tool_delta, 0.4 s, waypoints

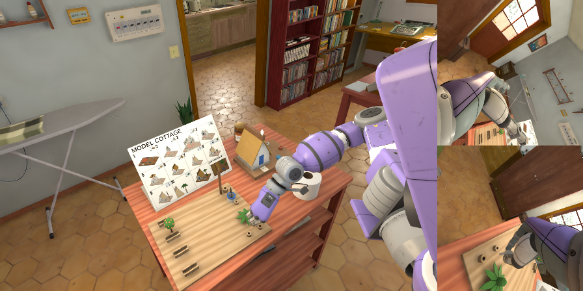R 70 718 500, -39 90 20, -50 -2 -87, 2, tips 15 33 124, 17 55 126, 6 44 64, -10 42 57. L -97 329 73, -23 5 97, 92 -31 23, 96, tips 15 12 123, 21 -106 124, 4 -106 125, -13 -107 122. Base. Camera 1597, -4 61 79, 100 7 0

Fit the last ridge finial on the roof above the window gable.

R443453444508500516498t502511497i501489496m500501499r500501500 L500500500 B500500500
